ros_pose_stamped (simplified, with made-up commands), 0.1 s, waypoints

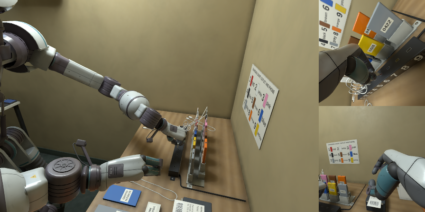R 638 -358 282, 61 49 -62, 79 -36 50, 9, tips 24 37 134, 26 79 135, 9 54 93. L 805 13 92, 21 45 -87, -96 27 -10, 0, tips 22 -46 153, 24 -70 155, 9 -56 79. Base. Camera 611 -797 718, 9 89 -44, 100 -10 2
right_pose: {position: {x: 0.6379, y: -0.3585, z: 0.2818}, orientation: {x: 0.698, y: 0.567, z: 0.437, w: 0.001}}
right_gripper: {position: 0.0095}
right_thumb: {thumb_x: 0.0243, thumb_y: 0.0370, thumb_z: 0.1336}
right_index: {index_x: 0.0260, index_y: 0.0794, index_z: 0.1350}
right_middle: {middle_x: 0.0088, middle_y: 0.0543, middle_z: 0.0928}
left_pose: {position: {x: 0.8054, y: 0.0127, z: 0.0923}, orientation: {x: -0.593, y: 0.763, z: 0.115, w: 0.229}}
left_gripper: {position: 0.0000}
left_thumb: {thumb_x: 0.0221, thumb_y: -0.0461, thumb_z: 0.1531}
left_index: {index_x: 0.0243, index_y: -0.0700, index_z: 0.1552}
left_middle: {middle_x: 0.0088, middle_y: -0.0558, middle_z: 0.0789}
base: {forward: 0.0000, left: 0.0000, turn_left: 0.000}

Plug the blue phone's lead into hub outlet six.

right_pose: {position: {x: 0.6383, y: -0.3574, z: 0.2815}, orientation: {x: 0.697, y: 0.564, z: 0.444, w: 0.002}}
right_gripper: {position: 0.0103}
right_thumb: {thumb_x: 0.0242, thumb_y: 0.0369, thumb_z: 0.1336}
right_index: {index_x: 0.0260, index_y: 0.0794, index_z: 0.1359}
right_middle: {middle_x: 0.0088, middle_y: 0.0542, middle_z: 0.0923}
left_pose: {position: {x: 0.8079, y: 0.0185, z: 0.0863}, orientation: {x: -0.633, y: 0.752, z: 0.052, w: 0.178}}
left_thumb: {thumb_x: 0.0222, thumb_y: -0.0523, thumb_z: 0.1512}
left_index: {index_x: 0.0254, index_y: -0.0631, index_z: 0.1531}
left_middle: {middle_x: 0.0088, middle_y: -0.0559, middle_z: 0.0792}
base: {forward: 0.0000, left: 0.0002, turn_left: 0.001}
